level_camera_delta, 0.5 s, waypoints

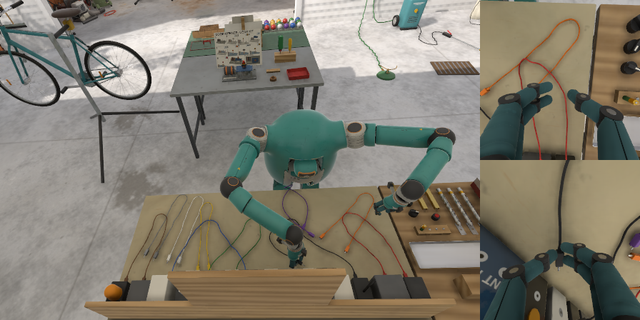R 138 1135 424, 12 99 -2, 53 -5 85, 5, tips 0 -12 144, 12 9 146, -12 11 147. L 532 1043 590, -4 97 22, 100 5 -1, 22, tips 0 20 145, 12 -19 146, -12 -19 146. Base. Camera 2038, -7 74 67, 100 10 0

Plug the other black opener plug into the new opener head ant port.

R486479498502565501495t500518490i500485493m500483492 L500500500t500500500i500500500m500500500
